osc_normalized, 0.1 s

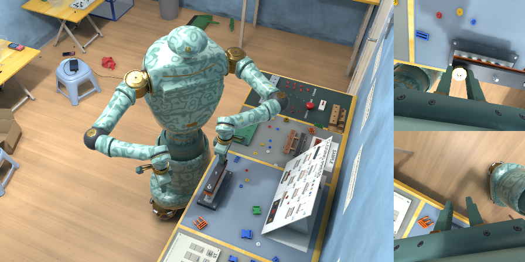R 492 -267 118, 0 0 -100, -100 -1 0, 27. L 457 30 136, 0 0 -100, 70 -72 0, 27. Base. Camera 1426 -498 1479, -63 26 -73, 38 93 1

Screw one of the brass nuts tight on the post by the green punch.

[0.000, 0.000, 0.000, 0.000, 0.000, 0.000, 0.51, -0.002, 0.004, -0.001, -0.001, 0.000, -0.332, 0.99, 0.000, 0.000, 0.000]
